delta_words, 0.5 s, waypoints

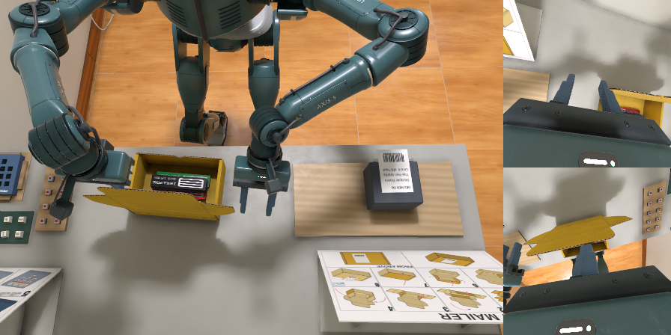R -286 669 198, 0 100 1, -100 0 9, 0. L -25 797 174, -14 82 -56, -99 -11 10, 45. Base. Camera 985, -4 95 32, 100 4 0

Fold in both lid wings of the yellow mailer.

R right 3 down 28 away 41 open 1 L right 0 close 45
